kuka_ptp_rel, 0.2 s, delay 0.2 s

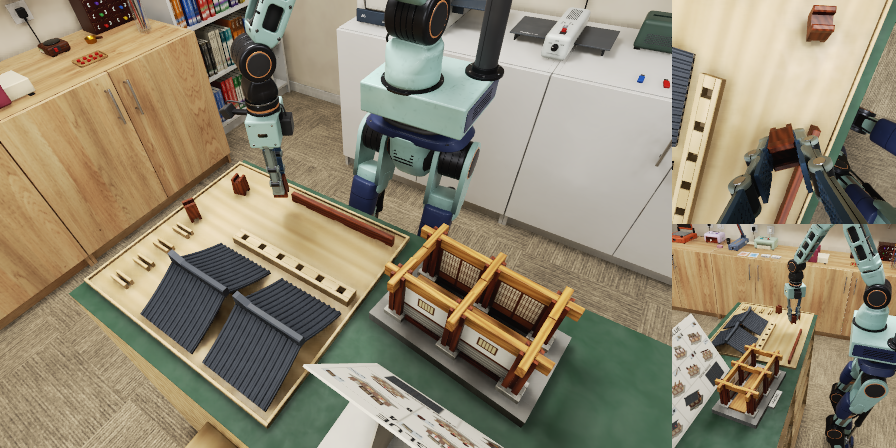R joints 5 26 -15 124 13 31 27, 400 -127 106, 0 0 -100, -84 -55 0, 25. Torso joints 433. Base. Camera 880 407 691, -54 -43 -72, -57 82 -6

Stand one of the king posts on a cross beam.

PTP_REL {A1 -5.82, A2 -1.91, A3 0.81, A4 -0.29, A5 -1.98, A6 2.14, A7 4.76}
GRIP(14.2)
